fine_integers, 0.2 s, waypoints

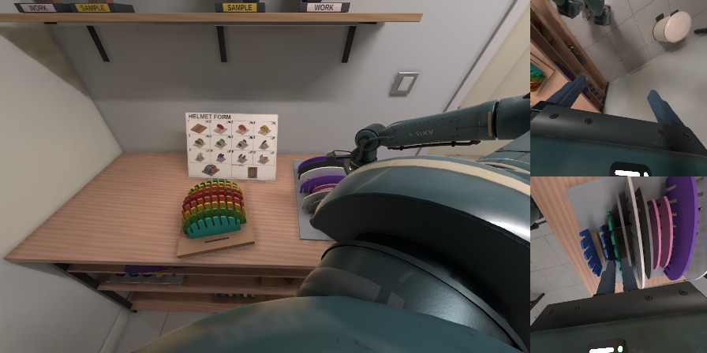R 195 -555 145, -1 0 -100, 67 -74 0, 13. L 271 330 458, 1 0 -100, 0 100 0, 110. Base. Head -45 41. Camera 89 -60 584, 54 -54 -65, -71 -71 0
19473,-55479,14488,-29302,-11322,103,1260,27070,33011,45811,-9,31347,31,11000,0,0,0,-7842,7072

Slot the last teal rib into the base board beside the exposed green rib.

19475,-55476,14088,-29325,-11326,146,1260,27064,33036,45800,-10,31346,34,11000,-2,-3,0,-7840,7071
